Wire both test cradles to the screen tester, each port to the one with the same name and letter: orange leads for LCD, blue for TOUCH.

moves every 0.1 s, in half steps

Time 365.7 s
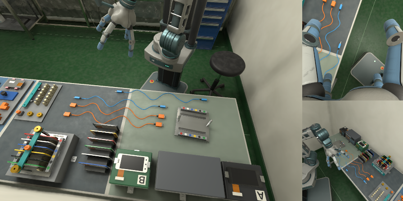C557 R456598397456589491546532583161t500407658i593500658m500593658r407500658e535559442

hold
B505500505
B518500518
B533501535
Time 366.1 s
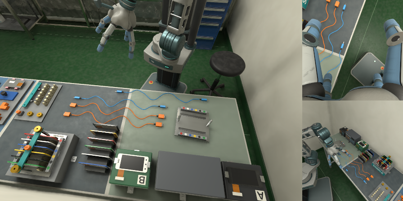C557 R457598390456589489543532584161t500407658i593500658m500593658r407500658e534559440

B543502547
R501502496 B545502548
B539502539
B526501525
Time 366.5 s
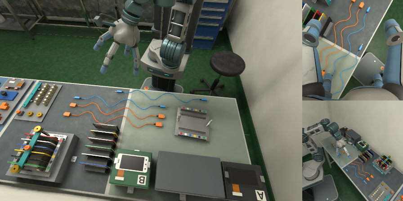C557 R462599364458589483531531590161t500407658i593500658m500593658r407500658e532559424

R501498504 B511500509
R498496506
R499498504
hold
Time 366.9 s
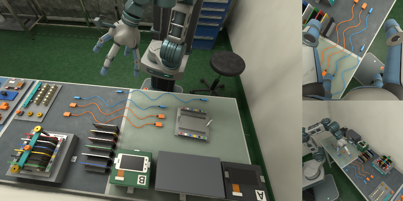C557 R462598364458589483531532590161t500407658i593500658m500593658r407500658e532559422

hold
hold
R487508496504496499500t500507500i493500500m500493500r507500500
R471518492511492499500t500512500i488500500m500488500r512500500
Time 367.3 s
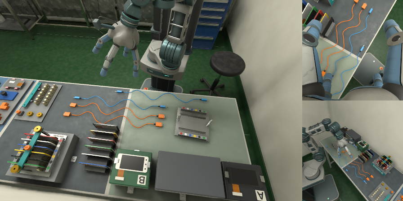C557 R460599363459590484529529591161t500411658i590500658m500590658r410500658e531558421

R456528487516486501500t500511500
R446534485520480502500t500511499i489500499m500489499r511500499
R439540481524478503500t500511500i489500500m500489500r511500500
R433542479528476504500t500511500i489500500m500489500r511500500
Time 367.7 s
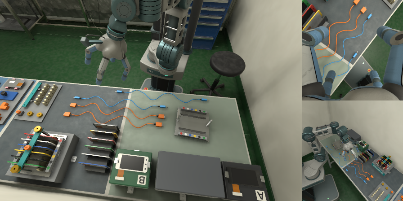C557 R448607360459591494515514598132t500426658i576500658m500576658r424500658e524557413

R431544478529474506500t500512500i488500500m500488500r512500500
R431544480529474508500t500512500i489500500m500489500r511500500
R431544480526476510500t500511500i489500500m500489500r511500500
R433544481526476511500t500512500i489500500m500489500r511500500
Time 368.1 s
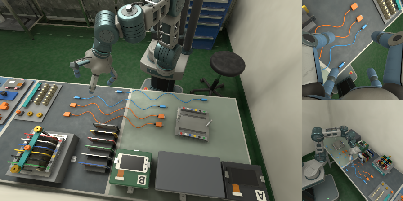C557 R434617356455589505496492600105t500440658i563500658m500563658r437500658e513558400

R433544479525474513500t500512500i489500500m500489500r511500500
R433544479525474515500t500512500i488500500m500488500r512500500
R431544478525474515500t500512500i488500500m500488500r512500500
R431544480524474517500t500512500i488500500m500488500r512500500
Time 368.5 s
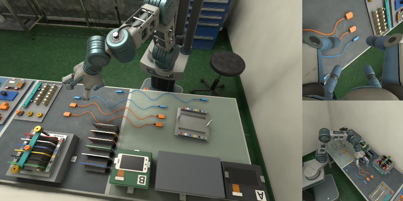C557 R419627351444582512480472594077t500454658i550500658m500550658r450500658e504561390

R433546479521474521500t500512500i488500500m500488500r512500500
R435546480521474522500t500506500i487500500m500487500r513500500
R435546481521474522500t500504500i494500500m500494500r506500500
R437548480519474522500i494500500m500494500r506500500
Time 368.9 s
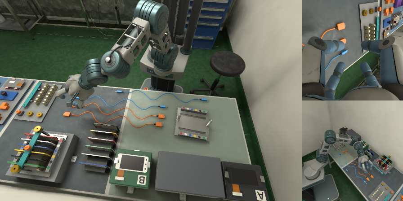C557 R404637347430571513468454583056t500463658i538500658m500538658r462500658e497565382

R449546481513478520500t500507498i493500497m500493497r507500497
R463542483510482517500t500501500i498500500m500498500r502500500
R477534487506490510500
R488528490503496505500
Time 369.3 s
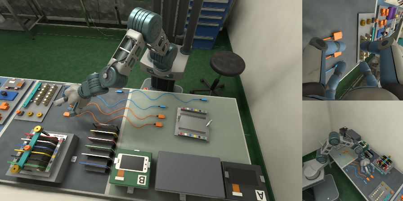C557 R396645344423563510465445576051t500465657i535500657m500535657r465500657e491569377

R495514495499498502500
R501504498
hold
hold
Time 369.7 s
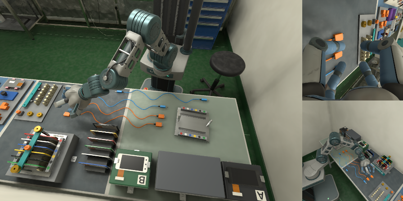C557 R396646344422562509465445576052t500465658i536500658m500536658r464500658e491570376

R490510491
R482522482
R476534476
R476538476499498502500
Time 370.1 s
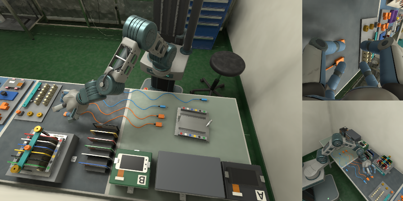C557 R392651340422562509465445576052t500465658i536500658m500536658r464500658e487573372

R482534482
R488526490
R493516494
R497510497
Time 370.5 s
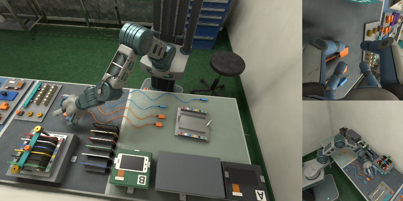C557 R390656338422562509465445576052t500465658i536500658m500536658r464500658e483577369

R500506500
R502502501
hold
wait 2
R500502500
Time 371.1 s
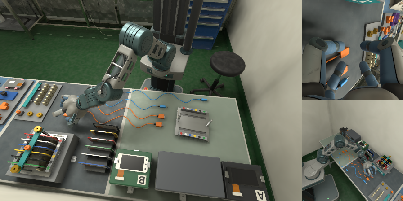C557 R390657338422562509465445576052t500465658i536500658m500536658r464500658e483577368

R500504500
R500504500
R500504500
R500506500
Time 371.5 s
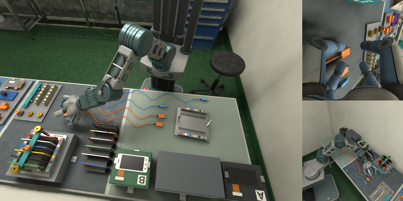C557 R390658337422562509465445576052t500465658i536500658m500536658r464500658e483578368

hold
R499504502
R499504502
R500504500
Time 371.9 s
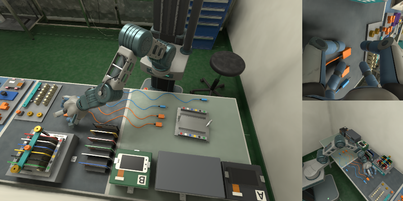C557 R390659338422562509465445575052t500465658i536500658m500536658r464500658e483578368

R500504500
hold
hold
hold
R499504502t500512500i487500500m500487500r513500500
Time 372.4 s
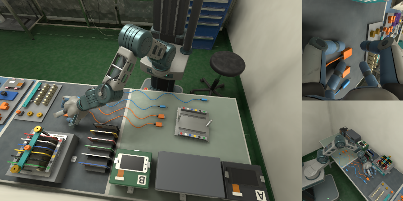C557 R390659338422562509465445575052t500465658i536500658m500536658r464500658e483578368

R501506504
R501506504t500513500i487500500m500487500r513500500
R501506502t500509499i490500499m500490499r510500499
Rt500506497i491500496m500491496r510500496
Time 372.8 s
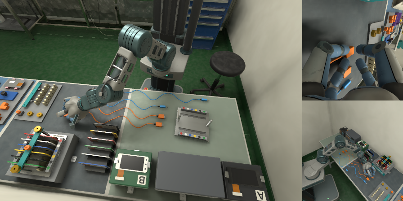C557 R390661338422562508465445576025t500479658i522500658m500522658r478500658e483579368

Rt500506497i490500496m500490496r510500496
R498496499t500505498i491500496m500491496r509500496
R498490499t500505499i493500497m500493497r507500497
R500480500t500500502i502500503m500502503r498500503
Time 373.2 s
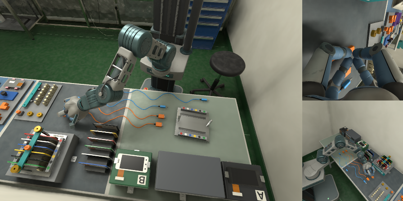C557 R390660338422562509465445575008t500486655i512500654m500512654r488500654e483578368

R502482501t500499500i499500500m500499500r501500500
R500492500t500496502i506500503m500506503r494500503
Rt500503499i495500498m500495498r505500498
R500500500t500512494i483500490m500483490r517500490
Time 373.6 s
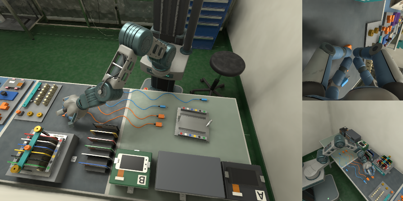C557 R390658338422562509465445576012t500484656i515500656m500515656r486500656e483577369

Rt500519489i473500482m500473482r527500482
R503490503t500510493i483500488m500482488r517500488
R504476507t500493500i503500498m500502498r497500498
R510458517t500478504i522500504m500521504r478500504
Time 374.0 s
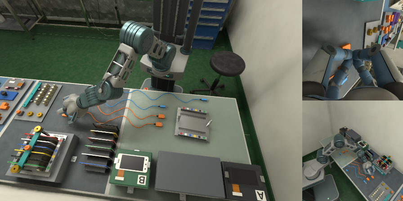C557 R391655339422562508465445576004t500488653i510500653m500511653r490500653e484576370

R517448530t500476504i527500505m500526504r473500505
R521448535m500522504
R522454533i512500502r488500502
R515466527m500504500
